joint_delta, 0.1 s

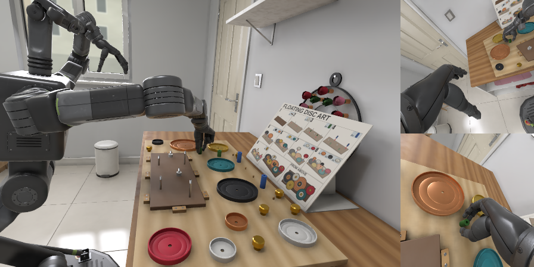R joints 110 31 -112 86 93 -40 17, 599 -84 39, -1 0 -100, 77 64 -1, 24, tips 15 27 125, 24 67 125, 7 66 126, -10 40 66, -22 39 59. L joints 148 65 -73 124 -67 110 -115, 281 250 348, 0 0 -100, -100 0 0, 96, tips 15 12 123, 21 -106 124, 4 -106 125, -13 -107 122, -28 -104 102. Torso joints 219. Base. Camera 158 -883 372, 46 84 -27, 89 -46 7

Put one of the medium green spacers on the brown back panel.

R500500500500500500500492t500505500i500496500m500494500r500500500l500500500 B500500500
